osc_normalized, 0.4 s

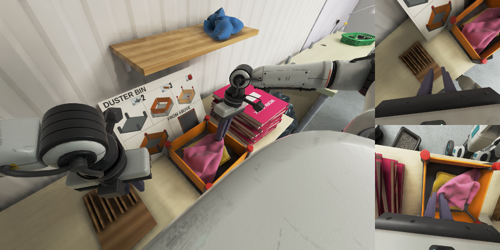R 354 -415 96, 1 14 -99, 2 99 14, 10. L 341 -48 188, 14 -8 -99, -49 -87 0, 26. Base. Head -40 46. Camera 132 -52 581, 53 -45 -72, -64 -77 0

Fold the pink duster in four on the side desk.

[0.005, 0.129, 0.401, -0.085, 0.008, -0.092, 0.88, 0.000, 0.000, 0.000, 0.000, 0.000, 0.000, 0.60, 0.000, 0.000, 0.000, 0.000, 0.000]
